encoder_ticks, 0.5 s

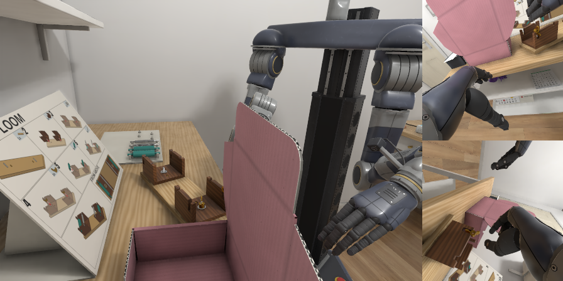R joints 2 21 -44 109 -6 -60 -52, 523 30 128, 86 -20 -47, 22 98 -1, 6, tips 15 32 125, 15 62 125, 6 44 74, -10 40 66, -21 39 59. L joints 35 7 -1 113 45 -88 -31, 442 258 48, 18 -31 -93, -95 20 -25, 96, tips 15 12 123, 21 -106 124, 4 -106 125, -13 -107 122, -28 -104 102. Torso joints 521. Base. Camera 926 368 391, -66 -67 -34, -72 69 3
2071,2290,1553,3293,1979,1369,1458,6,15,32,125,15,62,125,6,44,74,-10,40,66,-21,39,59,2444,2127,2039,3337,2561,1046,1699,96,15,12,123,21,-106,124,4,-106,125,-13,-107,122,-28,-104,102,521,0,0,2048

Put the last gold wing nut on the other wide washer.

2055,2291,1552,3286,1942,1364,1485,6,15,31,125,16,62,126,6,44,74,-10,41,66,-21,39,60,2445,2127,2039,3337,2561,1046,1699,96,15,12,123,21,-106,124,4,-106,125,-13,-107,122,-28,-104,102,521,0,0,2048
